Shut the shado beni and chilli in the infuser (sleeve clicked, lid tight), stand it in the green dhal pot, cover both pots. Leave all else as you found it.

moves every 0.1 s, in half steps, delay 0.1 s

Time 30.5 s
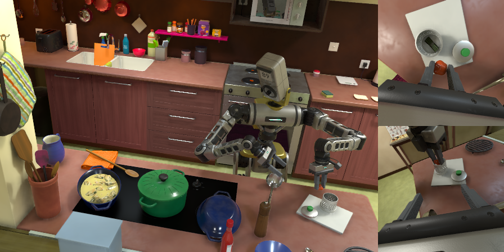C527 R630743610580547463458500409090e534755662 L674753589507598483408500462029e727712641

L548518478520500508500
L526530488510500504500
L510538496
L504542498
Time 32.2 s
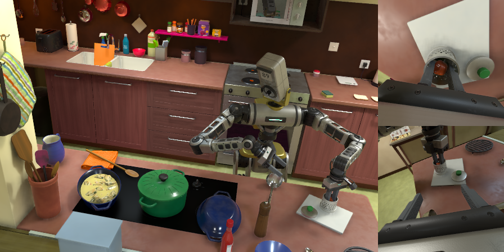C527 R630743610580547462458500409090e523737659 L685767584500600500408500462029e728718642

Re482444494
Re486446494
Re490452496
hold
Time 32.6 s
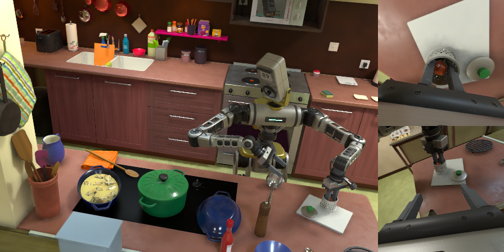C527 R630743610580547462457500409090e521728658 L685767584500600500408500462029e728718642

hold
hold
hold
R508504486498496496500 L500500500500500500504
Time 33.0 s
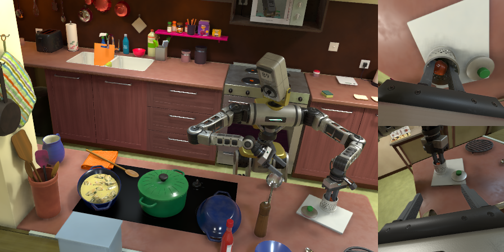C527 R630743610580547462458500409090e520725658 L685767584500600500408500462029e728718642

R516508472498490492500 L500496500500498500500
R520512466498486490500 L500478500500492500500
R522510466498484490500e520508480 L498458500500480500500
R520510464496486490500 L494450498500448502500
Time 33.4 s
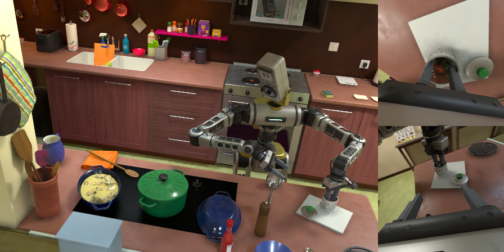C527 R633744605584543467464501407090e523727656 L685765584500600500409500459033e728717642

R520510464496486492500 L488452494502418502503
R520512464496486492500 L468472486502402500500
R520510466496486490500 L446490476500398500500
R518510468498486490500 L434502473500398500500
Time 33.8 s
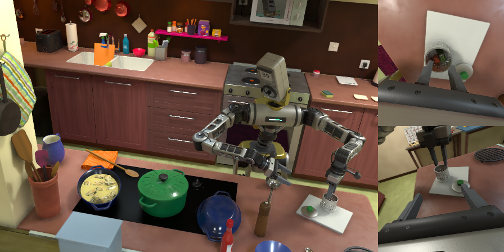C527 R638746597590536476474501403090e529732651 L682756582499600500442500418036e724714639

R516508472498488492500 L432506471500398500504
R510506484 L432508473500400500500
R502502496498498498500 L436506475500406500500
L448504478500426500500
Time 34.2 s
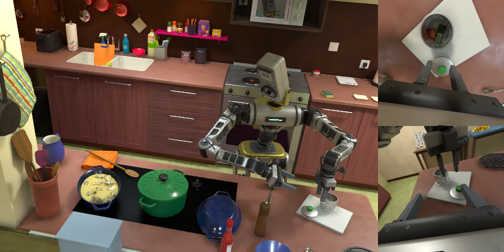C527 R641748591594531483482501402090e536739648 L667757576500600500515500401040e710714633

L462502484500448500500
L482502490498472500500
L494500496498490500500
L500500500
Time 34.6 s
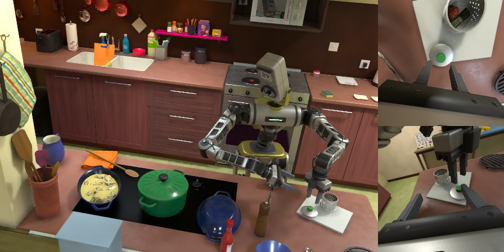C527 R641748592594530483482500402090e536739649 L658757573500600500554500416040e700713631

hold
L500504500
L500518502
L502536502
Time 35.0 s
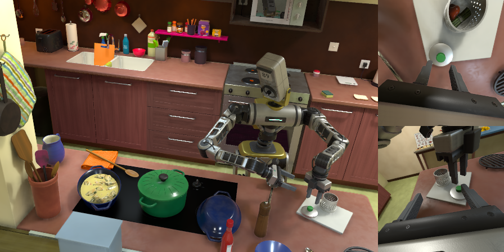C527 R641748592594530483482500402090e536739649 L658759573500600499554500416040e700714631

L502552502
L500558502
L500550502
L500536502
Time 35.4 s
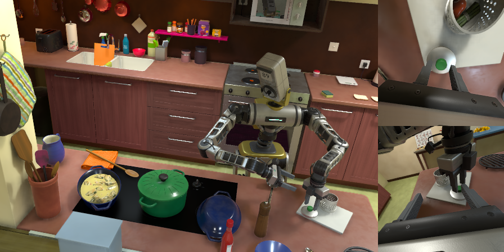C527 R641748592594530483482500402090e536739649 L658769573500600500554500416040e701718632

L500520500
L500506500
hold
L500500500500500500470
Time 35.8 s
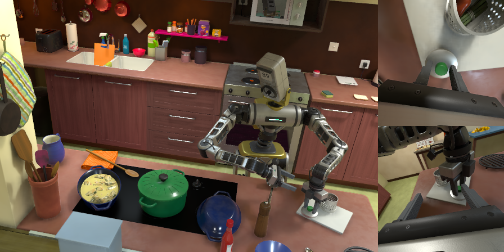C527 R641748592594530483482500402090e536739649 L658773573500600499554500416040e701721632

hold
hold
hold
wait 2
L500476500
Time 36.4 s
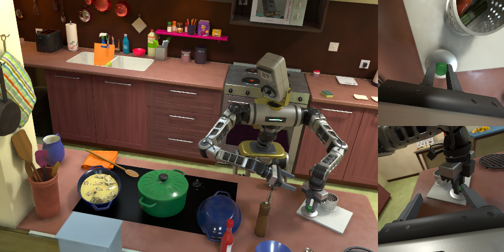C527 R641748592594530483482500402090e536739649 L658773573500600499554500416024e701721632

L500450500
L500422500
L504410502
L524418512496498500500
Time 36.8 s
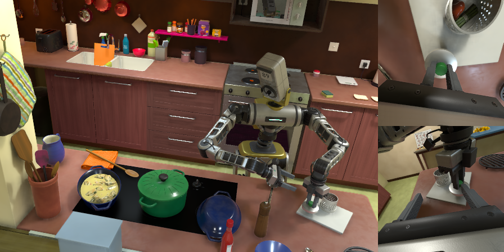C527 R641748592594530483482500402090e536739649 L658763573500600499554500416024e701716631

R504502498 L552438526490496500500
R522510496 L576468535486496500500
R542520494500500502500 L588492541486496502500
R560528490 L586506541486496502500
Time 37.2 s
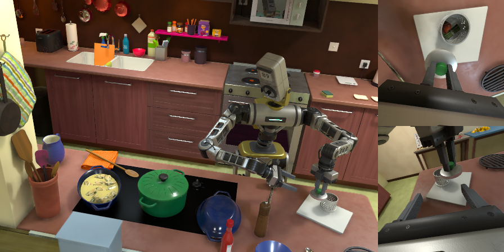C527 R642749591594530483482500402090e537739648 L668749578500600492556493417024e715711635

R570532485 L578510537486496500500
R574534487 L550520526
R574534487 L522530512498498500500
R574536485 L504528502
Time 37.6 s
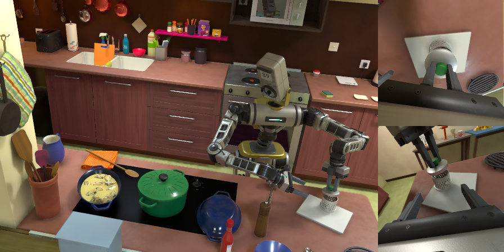C527 R657756589594531484483500402090e549742643 L684751586499598483558486420024e733715646

R574536485 L500520498
R574534487 L500510492
R572532487 L500504488
R562524490 L498504490510500500500
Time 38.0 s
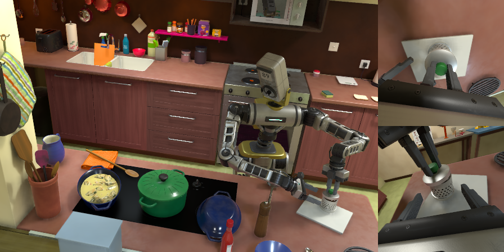C527 R673763586594531484483500401090e565746639 L685756585500598483559486420024e734717646

R550516492 L500506494518500500500
R540514492 L500506496522500500500
R532512494 L500506498520500500500
R518506496 L498502498512500500500
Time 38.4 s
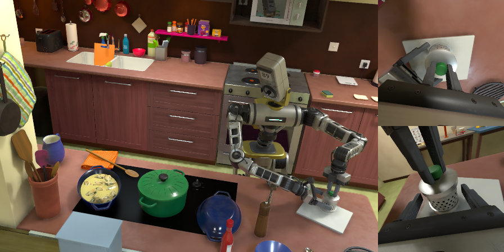C527 R686768583594531484483500402090e581747639 L685757584499600496559497419024e728716642

R506502498
hold
hold
hold
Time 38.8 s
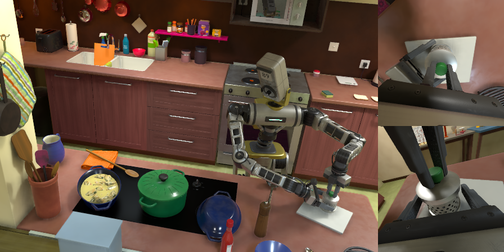C527 R688769583594531483482500402090e582747639 L685757583500600499559500419024e727716641

R498500498500500500490
R498500498500500500460
hold
hold
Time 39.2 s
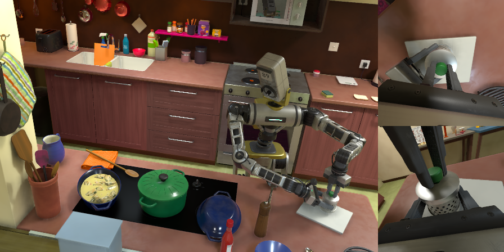C527 R687769583594531483482500402068e582747639 L685757583500600499559500419024e727716641

hold
L502502500
L502504500
L500506500502506500500
L500506500502528498500
L500504500500554498500
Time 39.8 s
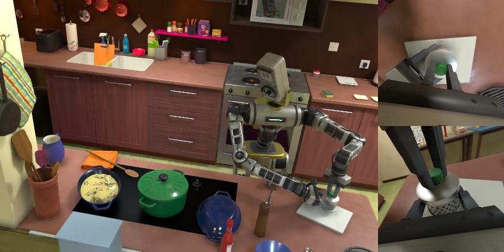C527 R687769583594531483482500402068e582747639 L685758583499600499557500418024e727716641

L500504500500580500500
L500504500502596500500
L500504500500604500500
L500504502500606500500
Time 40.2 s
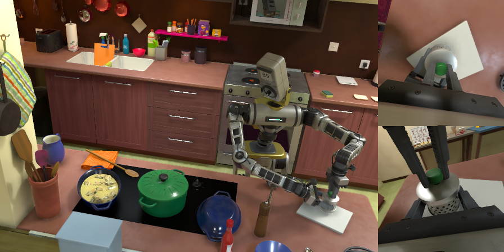C527 R687769583594531483482500402068e582747639 L685758583499600500507500400024e727716641

L500504502500606498500
L500504502500606498500
R500500498 L500504502502606500500
L500504502502604500500
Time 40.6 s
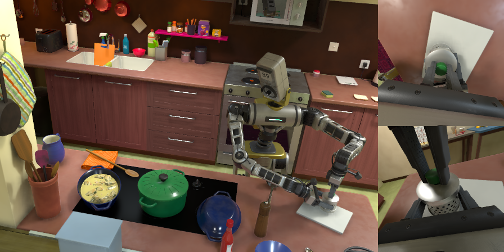C527 R687769583594531483483500402068e582747639 L685758583500600499435499424024e727715641

R500500498 L500502502500604500500
L500502502500606500500
L500502502500606498500
L502502502500606498500
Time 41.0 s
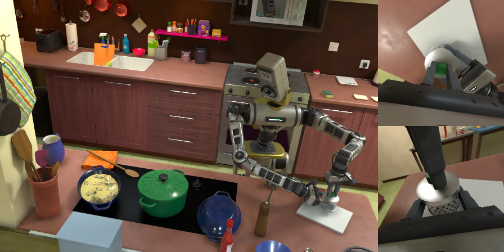C527 R687769583594531483483500402068e582747639 L685758583499600500400499492024e727715641

L502502502500606500500
L502502502500606500500
L502502500500606498500
L502502500500604498500
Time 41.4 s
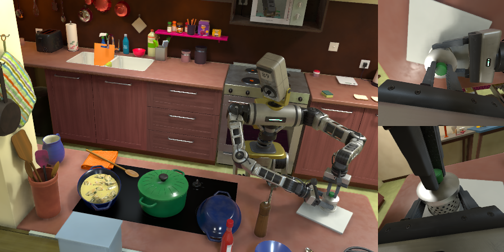C527 R688769583594531483483500401068e582747639 L685758583499600500424500565024e727714641

L502502500500604498500
L502502500500606500500
L502502500500606500500
L502500500500604500500
